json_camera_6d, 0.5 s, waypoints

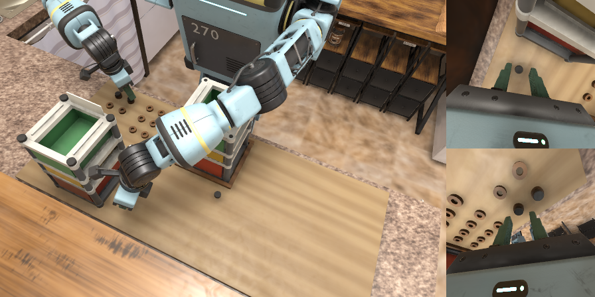R -312 -188 1053, 12 45 89, -57 -70 43, 36. L -252 128 833, -37 45 81, 21 -81 55, 36. Base. Camera 845, 5 -55 -83
{"right": {"position": [-0.312, -0.188, 1.053], "rotation": [-0.811, 0.559, -0.175, -0.574, -0.698, 0.428], "gripper": 0.036}, "left": {"position": [-0.252, 0.128, 0.833], "rotation": [-0.902, -0.379, -0.205, 0.213, -0.806, 0.552], "gripper": 0.036}, "base": [0.000, 0.000, 0.000]}

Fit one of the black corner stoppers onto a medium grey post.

{"right": {"position": [-0.312, -0.187, 1.053], "rotation": [-0.811, 0.559, -0.174, -0.574, -0.698, 0.428], "gripper": 0.036}, "left": {"position": [-0.255, 0.145, 0.856], "rotation": [-0.908, -0.353, -0.227, 0.177, -0.812, 0.556], "gripper": 0.036}, "base": [0.000, 0.000, 0.000]}
